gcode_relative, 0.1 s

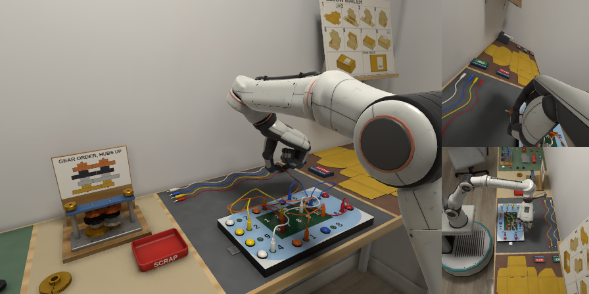R 672 -209 80, 11 -4 -99, -24 -97 2, 0, tips 24 53 155, 26 77 157, 10 64 90, -15 61 80, -31 59 73. Base. Camera 90 313 419, 84 -44 -31, -48 -88 -3

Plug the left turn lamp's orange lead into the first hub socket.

G91 G1 X-6.5 Y7.5 Z6.7 A0.4 B2.3 C3.2 S0.0
